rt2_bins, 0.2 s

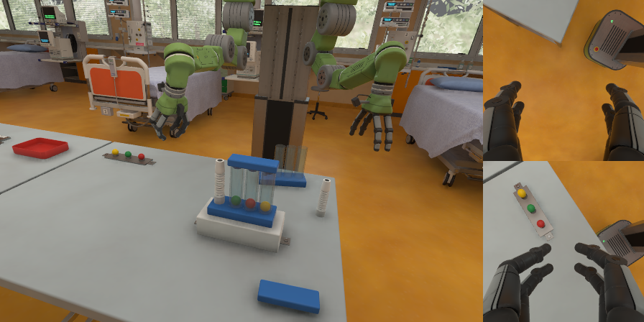R 555 -286 125, -21 -33 -92, -86 51 1, 36, tips 18 -26 147, 18 25 146, -18 25 146, -18 -25 146. L 383 361 136, 1 -1 -100, -91 -40 -1, 126, tips 18 74 147, 18 -74 147, -18 -74 147, -18 74 147. Base. Camera 1302 171 415, -88 -23 -41, -28 96 5

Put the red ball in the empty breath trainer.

0 131 118 127 123 131 177 182 128 128 128 128 128 128 128 128 128 128 128 128 128 128 128 128 128 128 0 128 128 128 128 128 128 128 128 128 128 128 128 128 128 128
